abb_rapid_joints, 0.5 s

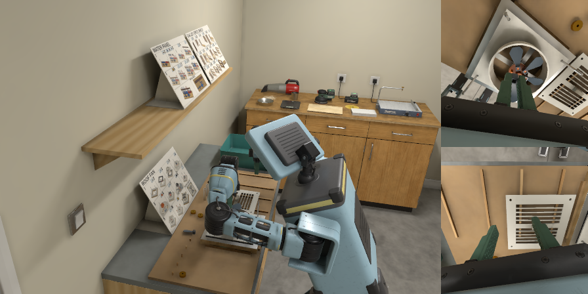R joints 121 79 -75 116 100 -107 22, 403 -410 185, 0 2 -100, -29 96 2, 60. L joints 122 8 -77 93 98 -102 -68, 438 -33 188, -2 -3 -100, 42 -91 2, 11. Torso joints 409. Base. Camera 33 1363 1141, 28 -86 -42, -95 -32 2
T_ROB_R: MoveAbsJ [120.7,78.7,-74.5,115.5,100.3,-106.5,21.7], vmax, fine, tool0;
T_ROB_R: g_MoveTo 59.9;
T_ROB_L: MoveAbsJ [122.2,7.8,-77.1,93.0,97.7,-101.8,-68.2], vmax, fine, tool0;
T_ROB_L: g_MoveTo 11.1;
Set_torso [409.2];
Set_base [0.0,0.0,0.0];

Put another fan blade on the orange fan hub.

T_ROB_R: MoveAbsJ [120.4,78.7,-74.7,115.6,100.2,-106.2,21.7], vmax, fine, tool0;
T_ROB_L: MoveAbsJ [120.4,4.4,-81.7,96.8,97.5,-97.7,-100.8], vmax, fine, tool0;
T_ROB_L: g_MoveTo 0.0;
Set_torso [410.9];
